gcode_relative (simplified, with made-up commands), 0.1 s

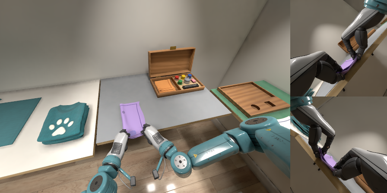R 443 -82 15, 63 24 -74, 69 26 67, 0, tips 15 39 125, 22 50 126, 3 50 126. L 443 1 14, 62 -25 -74, -69 27 -67, 0, tips 15 -37 125, 21 -51 126, 4 -48 126. Base. Head -14 43. Camera 174 -20 522, 70 -18 -69, -25 -97 0

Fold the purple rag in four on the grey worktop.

G4 P0
